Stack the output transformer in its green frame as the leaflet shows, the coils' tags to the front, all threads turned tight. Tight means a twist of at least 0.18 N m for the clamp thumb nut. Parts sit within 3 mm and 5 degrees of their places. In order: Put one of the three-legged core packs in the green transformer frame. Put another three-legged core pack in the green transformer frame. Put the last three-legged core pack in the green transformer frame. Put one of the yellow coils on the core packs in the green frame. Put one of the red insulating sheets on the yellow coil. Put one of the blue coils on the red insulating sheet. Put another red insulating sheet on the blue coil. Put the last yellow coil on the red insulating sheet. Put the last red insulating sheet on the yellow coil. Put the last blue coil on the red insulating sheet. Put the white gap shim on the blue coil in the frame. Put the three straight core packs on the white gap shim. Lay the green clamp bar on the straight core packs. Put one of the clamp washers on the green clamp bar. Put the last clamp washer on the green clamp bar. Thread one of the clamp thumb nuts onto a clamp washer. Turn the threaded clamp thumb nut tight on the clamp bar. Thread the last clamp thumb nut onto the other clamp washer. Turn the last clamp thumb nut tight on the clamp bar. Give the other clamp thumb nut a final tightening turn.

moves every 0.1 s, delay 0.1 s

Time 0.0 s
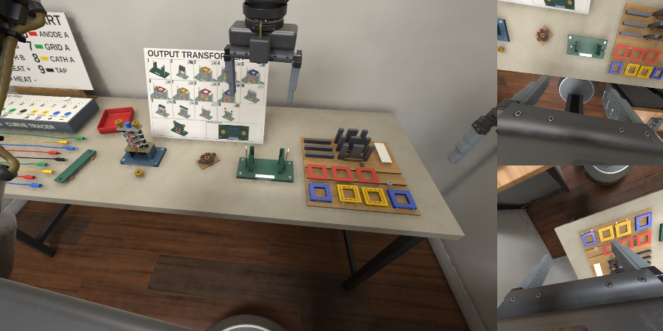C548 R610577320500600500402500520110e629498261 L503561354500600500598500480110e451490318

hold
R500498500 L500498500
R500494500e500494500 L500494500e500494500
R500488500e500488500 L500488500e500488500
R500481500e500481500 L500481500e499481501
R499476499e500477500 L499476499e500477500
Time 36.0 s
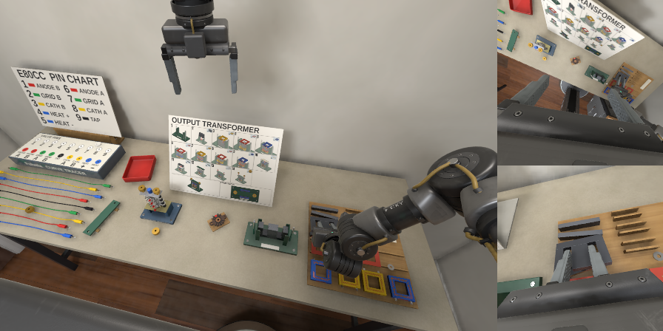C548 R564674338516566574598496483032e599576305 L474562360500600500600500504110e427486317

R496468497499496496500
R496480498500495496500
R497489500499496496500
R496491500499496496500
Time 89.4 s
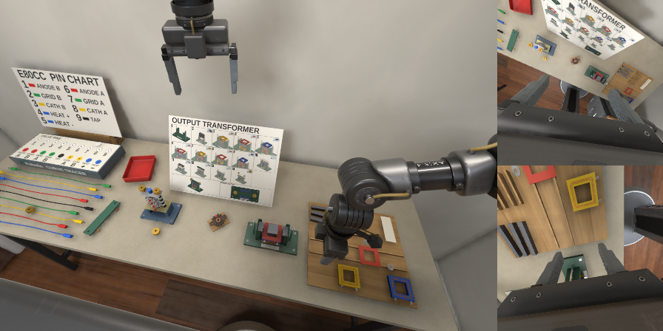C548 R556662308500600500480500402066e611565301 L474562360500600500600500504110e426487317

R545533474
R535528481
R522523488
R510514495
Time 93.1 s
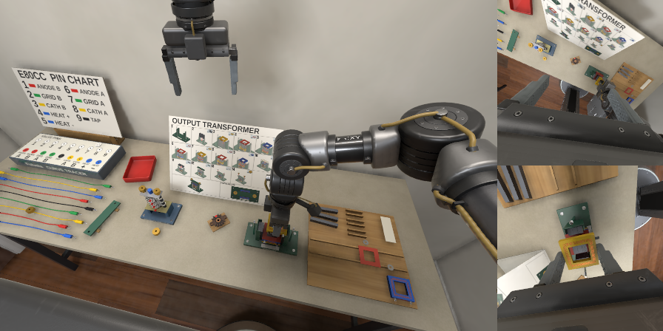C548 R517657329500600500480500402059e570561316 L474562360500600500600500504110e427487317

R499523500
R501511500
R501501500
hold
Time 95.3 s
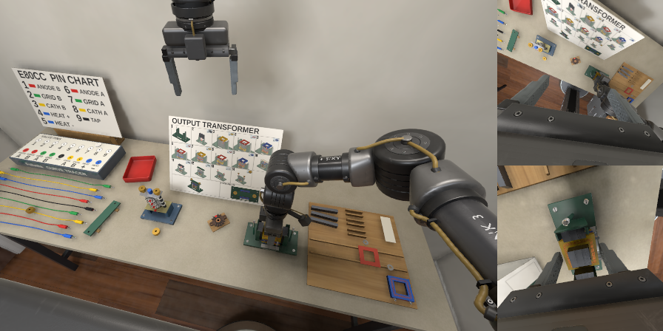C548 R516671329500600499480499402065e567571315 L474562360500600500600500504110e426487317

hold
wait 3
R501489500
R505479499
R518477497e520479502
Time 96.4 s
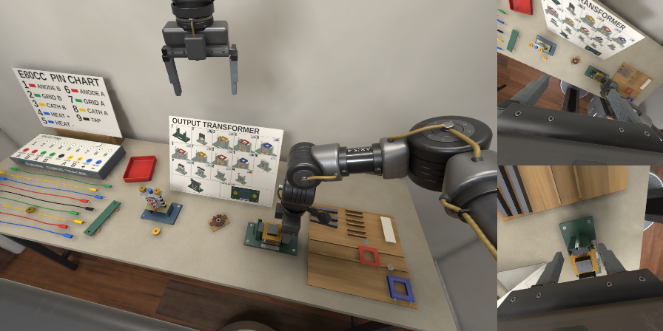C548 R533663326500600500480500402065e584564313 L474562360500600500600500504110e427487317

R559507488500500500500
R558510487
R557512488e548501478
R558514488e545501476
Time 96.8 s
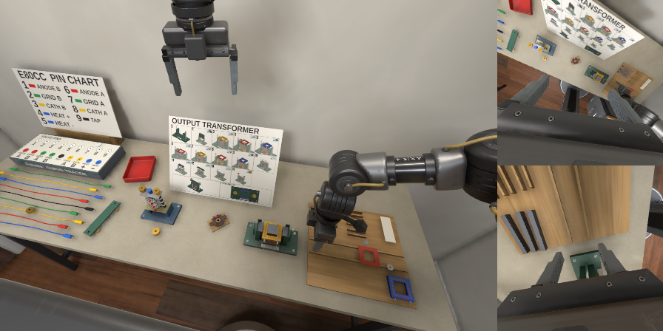C548 R555666321500600500480500402065e604565306 L474562360500600500600500504110e426487317

R559514488e545501473
R559515488e544503470
R559515488e542503468
R557514489e538502468
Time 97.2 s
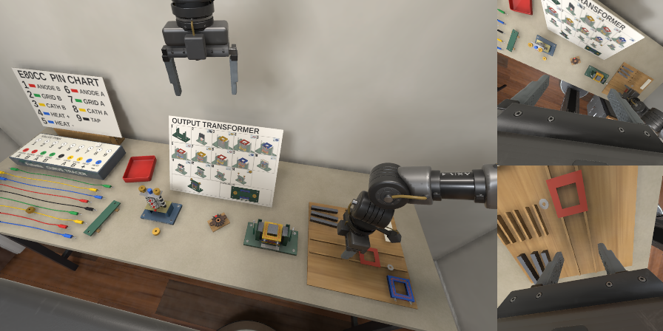C548 R577672317500600500480500402065e621566295 L474562360500600500600500504110e426487317

R554513489e533503469
R540510492e523502477
R525508494e513502486
R510505498
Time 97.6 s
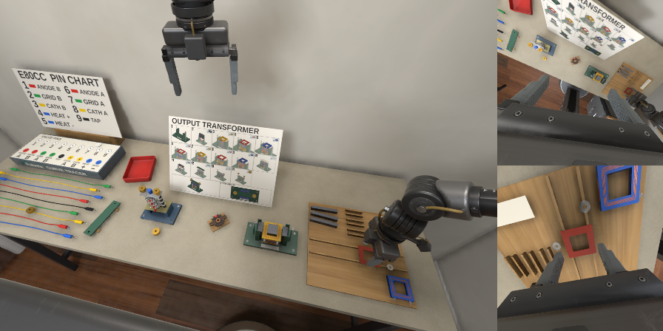C548 R593676314500600500480500402065e630567286 L474562360500600500600500504110e426487317

hold
hold
hold
hold
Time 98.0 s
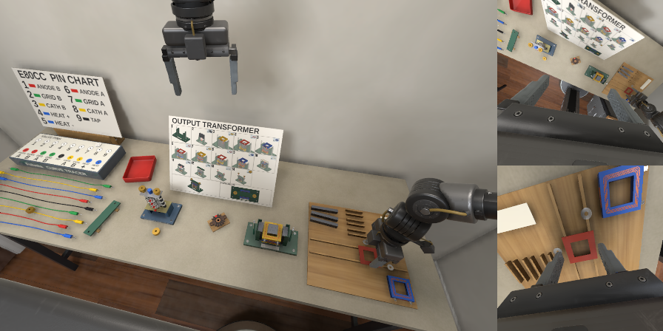C548 R595677313500600500480500402065e631567285 L474562360500600500600500504110e427487317

R500503499
R500507499501500500500
R500510499
R500510499
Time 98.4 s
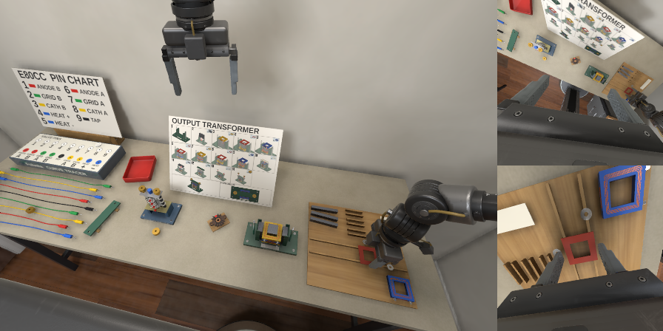C548 R595679313500600500480500402065e631568285 L474562360500600500600500504110e426487317

R499507499
hold
hold
R500500500500500500489
hold
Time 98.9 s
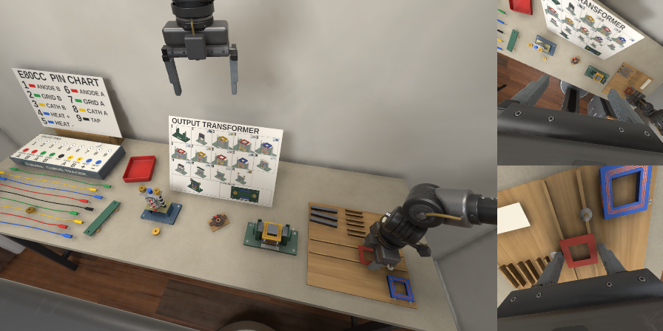C548 R594681313500600500480500402065e630570285 L474562360500600500600500504110e426487317

hold
hold
hold
R500500500500500500493
R500500500500500500504
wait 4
R493486501
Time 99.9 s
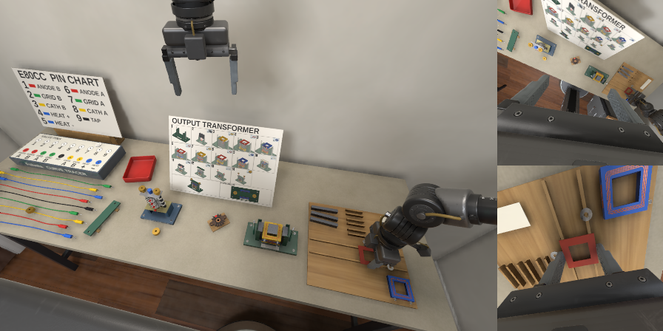C548 R594681313500600500480500402059e630570285 L474562360500600500600500504110e426487317

R484472503
R467463507
R453464509e476481527
R444466512e466481534
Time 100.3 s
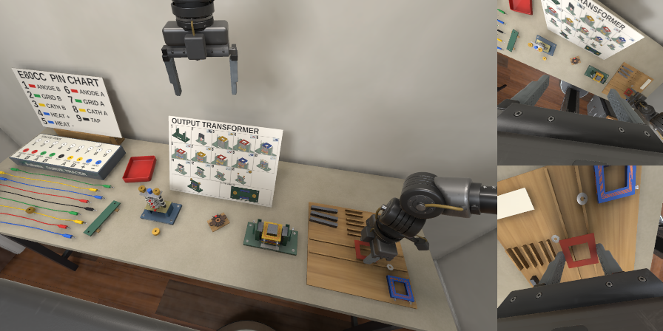C548 R584669315500600501480501402059e626564290 L474562360500600500600500504110e426487318

R442468512e462481534
R441470512e457485533
R443473511e456487530
R443476511e454487528
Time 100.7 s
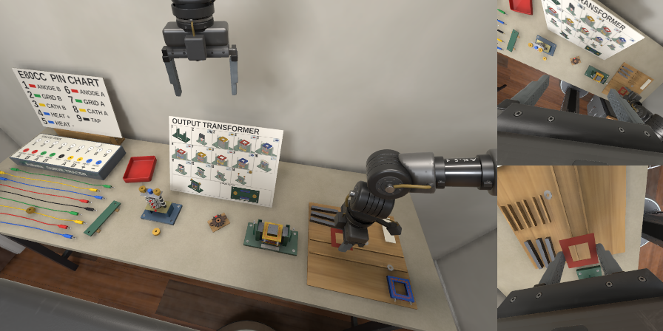C548 R562658320500600500480500402059e611558303 L474563360500600500600500504110e426487317

R442479511
R441483512
R441489512
R441496512
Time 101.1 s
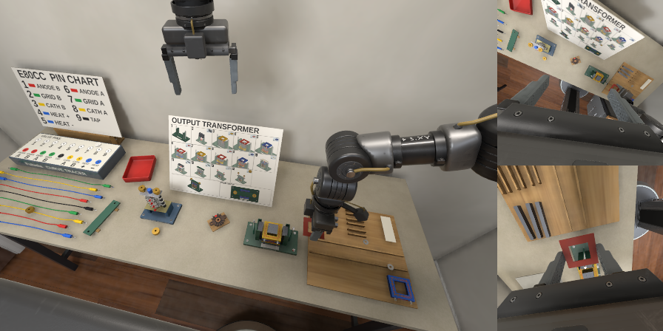C548 R539650325500600500480500402059e592554312 L474562360500600500600500504110e427487317

R443504512e444504514
R450515510e448513510
R459524508e457519505
R474532505
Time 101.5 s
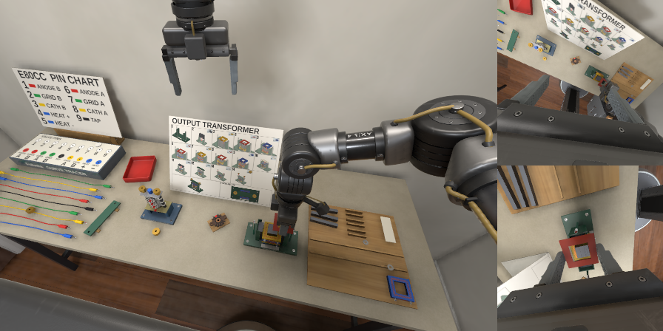C548 R520655329500600500480500402059e572559316 L474562360500600500600500504110e427487317

R489531503
R499522500
R501509500
hold
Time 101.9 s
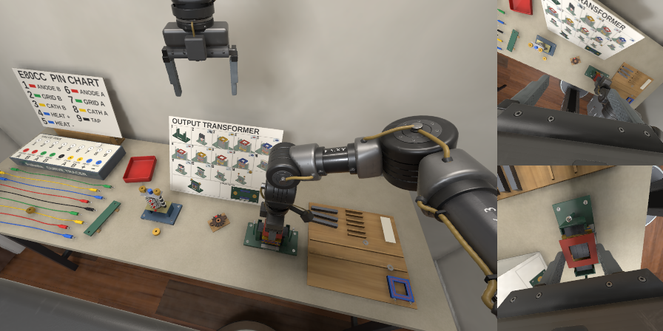C548 R517664329500600500480500402059e568566316 L474563360500600500600500504110e426487317

hold
hold
R499501500
R499503500
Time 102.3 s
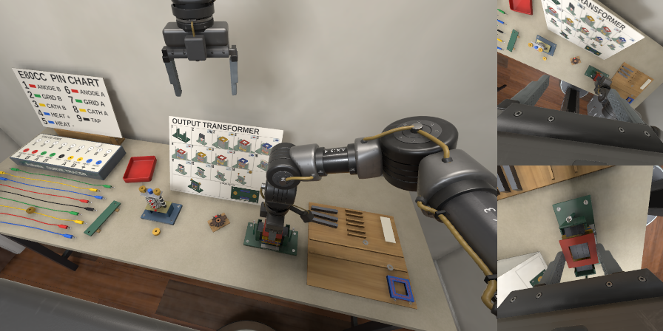C548 R517664330500600500480500402059e568566316 L474563360500600500600500504110e427487317

R499504500
R500504499
hold
R501501499
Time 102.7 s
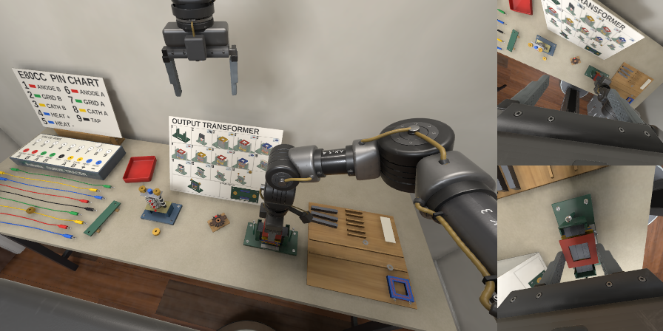C548 R516666329500600500480500402059e567567316 L474563360500600500600500504110e426487317

R501500500
R500500501
R499500501
R498500500
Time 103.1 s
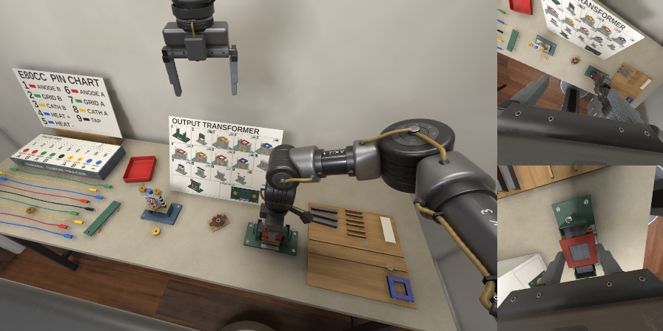C548 R516666330500600500480500402059e567567316 L474563360500600500600500504110e426487317

R499500498
hold
R501500499
hold
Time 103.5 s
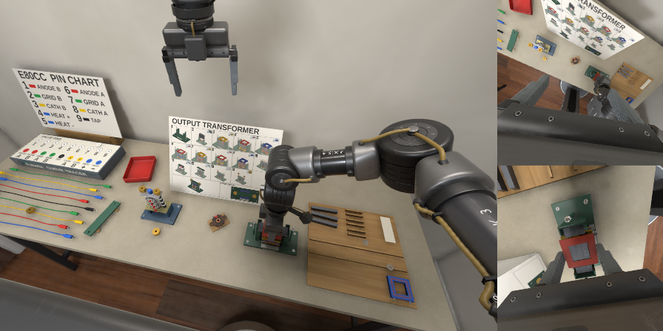C548 R516666329500600500480500402059e567567315 L474563360500600500600500504110e426487317

hold
R500501500
hold
hold
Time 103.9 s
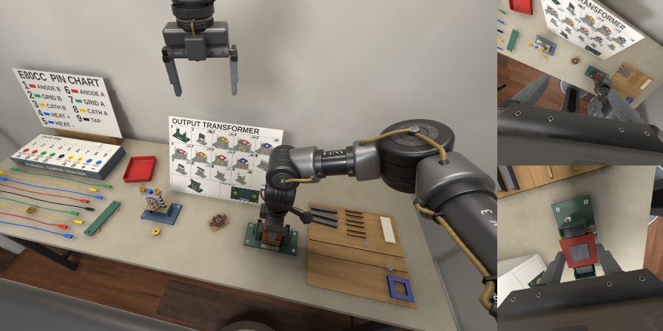C548 R517666329500600500480500402059e567567315 L474563360500600500600500504110e426487317

hold
R500505500
R500510500500500500510
R500510500500500500507
hold
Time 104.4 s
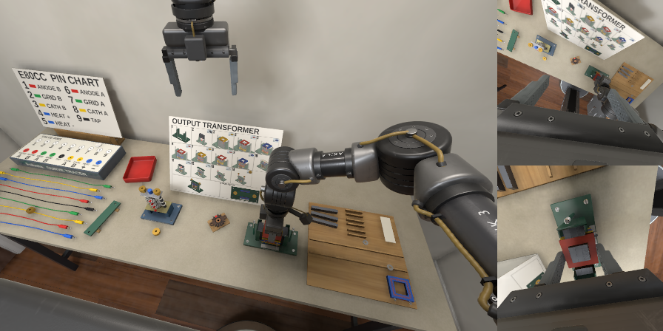C548 R517669329500600500480500402059e567569315 L474563360500600500600500504110e426487317

hold
hold
hold
hold
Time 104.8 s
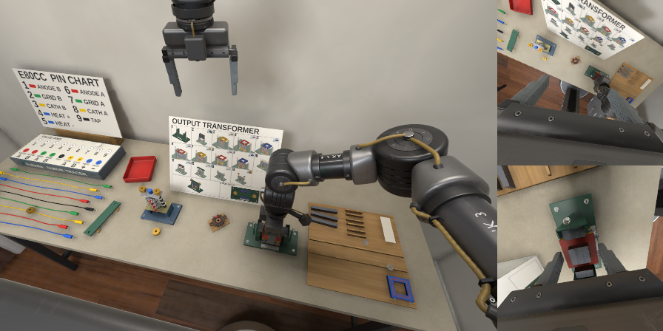C548 R517669329500600500480500402066e567569315 L474563360500600500600500504110e426487317

hold
R501487499
R505475498
R520468494
R536472489e540474498
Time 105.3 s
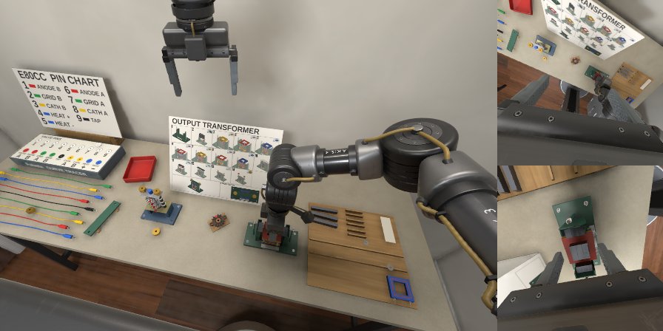C548 R519662328500600501480501402066e571564315 L474563360500600500600500504110e427487317

R552479485
R560487481
R563497479
R562504478
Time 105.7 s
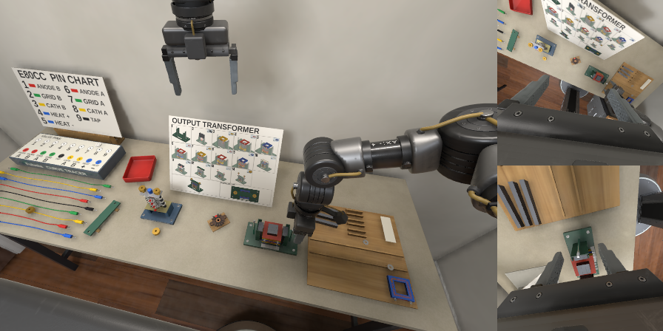C548 R540656322500600501480501402066e593558311 L474562360500600500600500504110e426487317

R561509477e556502475
R560512475e555503471
R561516474e553506467
R561519474e551509463
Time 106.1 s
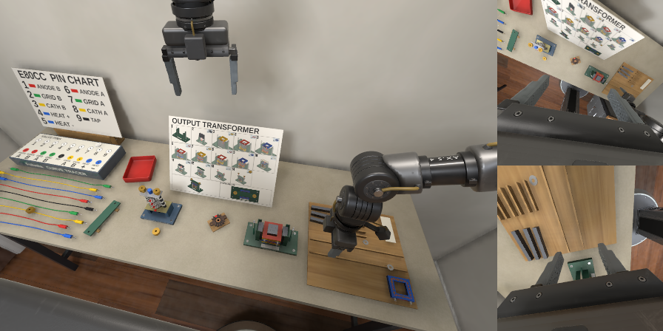C548 R564660313500600500480500402066e614559300 L474563360500600500600500504110e427487317

R560520473e550509459
R560521472e548509455
R559521471e545510451
R558520471
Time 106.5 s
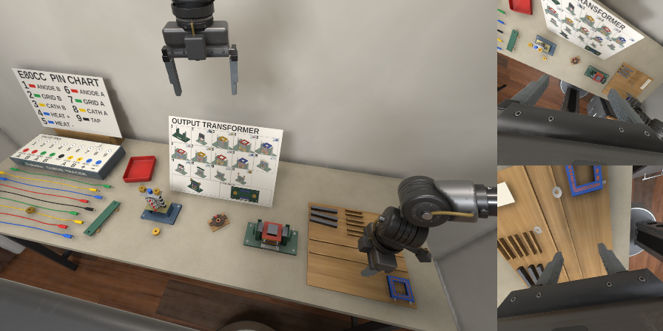C548 R587668302500600500480500402066e633563283 L474562360500600500600500504110e426487317

R556519469e539512443
R553517471e533509445
R540515478e522507459
R525512486
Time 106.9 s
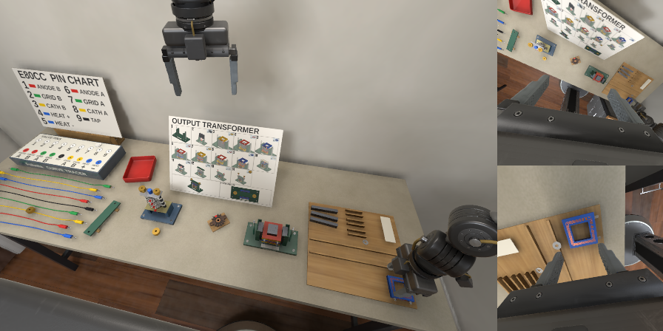C548 R606675291500600500480500402066e645566264 L474562360500600500600500504110e426487318

R511507494
hold
hold
hold
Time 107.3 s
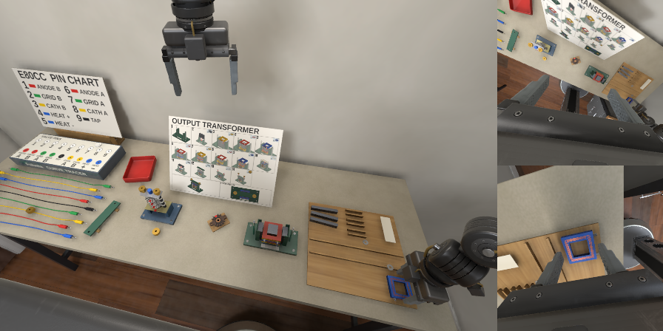C548 R610677290500600500480500402066e647567261 L474563360500600500600500504110e427487317

hold
R500503500
R499507500
R499512500
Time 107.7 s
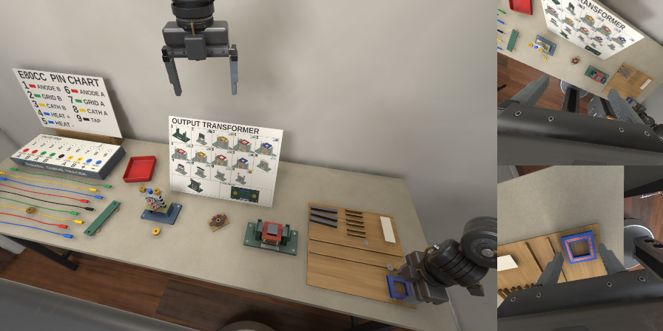C548 R609678290500600500480500402066e646568261 L474562360500600500600500504110e426487317

R500514500
R500510500
R500504500
hold
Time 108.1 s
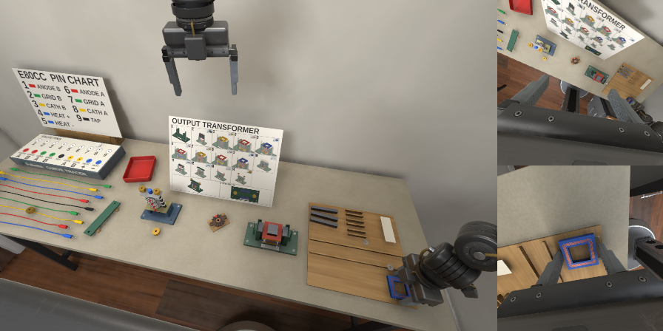C548 R609682290500600500480500402066e645570262 L474562360500600500600500504110e426487317

R499500500500501500482
hold
R500500500
hold
hold
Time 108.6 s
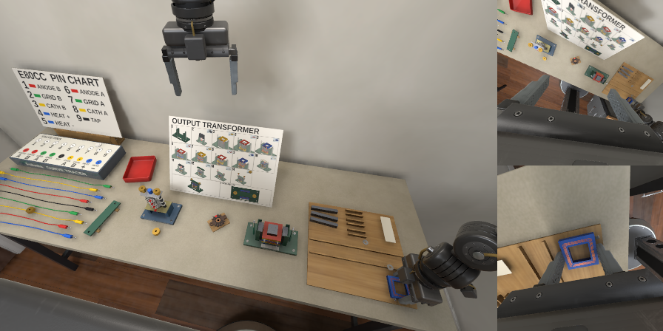C548 R609682290500600500479500402059e645570262 L474562360500600500600500504110e426487317

hold
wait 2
R498494501
R494488503
R485482509
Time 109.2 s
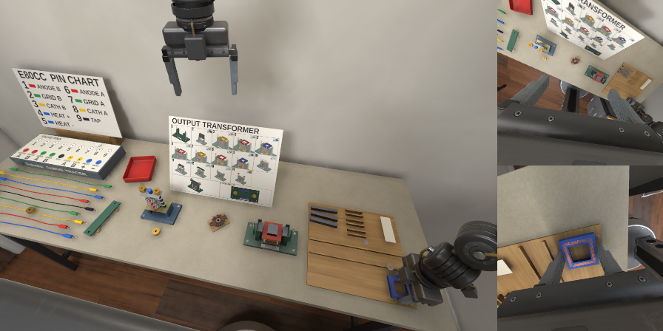C548 R608680290500600500479500402059e645570262 L474562360500600500600500504110e426487317

R474478515
R461475522
R451473526e473490546
R445473529e466488552
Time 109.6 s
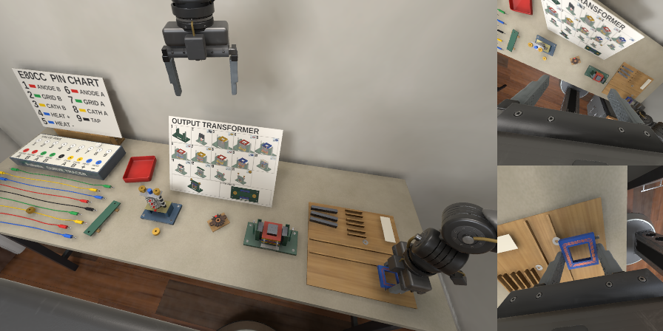C548 R595671298500600500479500402059e639567274 L474562360500600500600500504110e426487317

R442472529e459488553
R440472529e455487551
R440472527e453487547
R440473527e451486543
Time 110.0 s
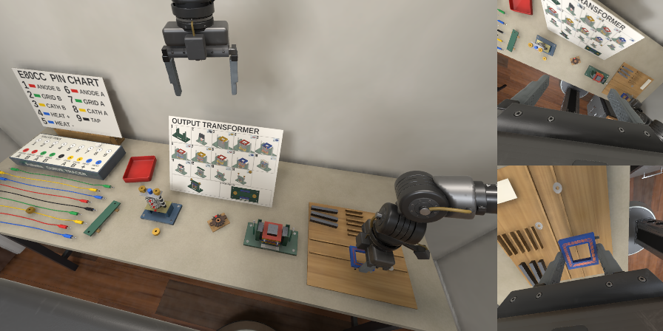C548 R573661309500600500479500402059e624562293 L474562360500600500600500504110e426487317

R439475526e447485540
R439478525
R439481524
R438485523
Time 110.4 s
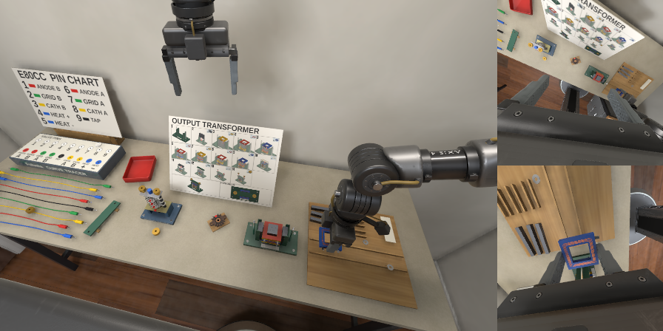C548 R550652318500600500479500402059e603557307 L474562360500600500600500504110e427487317

R438489521
R440496520
R444504518e444504514
R453515514
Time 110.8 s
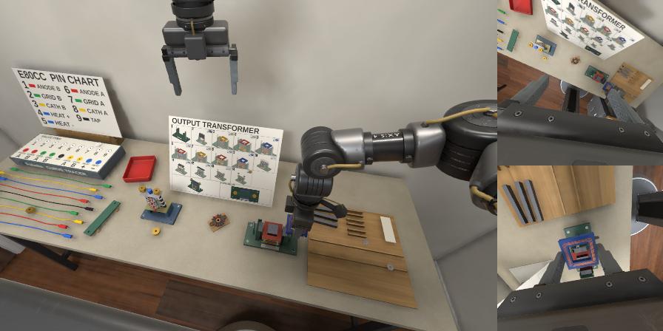C548 R527650326500600500479500402059e581557315 L474562360500600500600500504110e427487317

R465523510
R479531506
R490531504
R497522501
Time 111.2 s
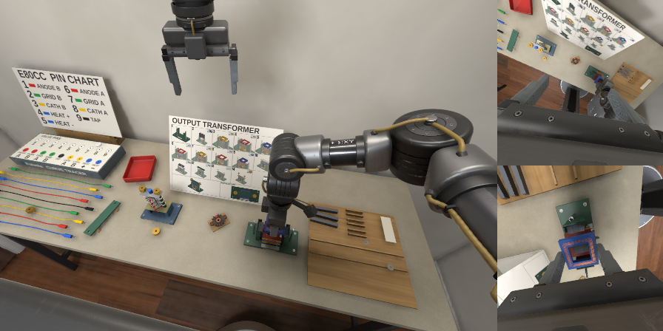C548 R517661329500600500479500402059e569565316 L474562360500600500600500504110e427487317

hold
hold
hold
hold
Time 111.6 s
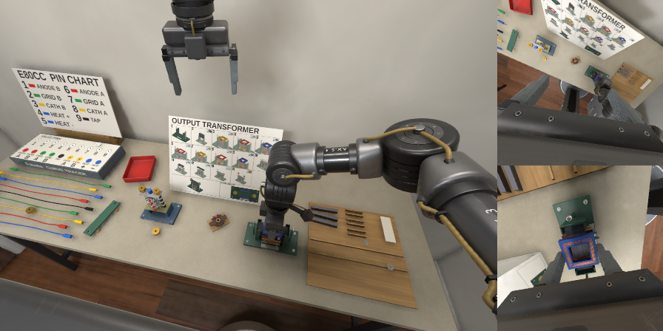C548 R516663329500600500479500402059e569566316 L474562360500600500600500504110e427487317

R500501500
R500503500
R500505500
R500505500
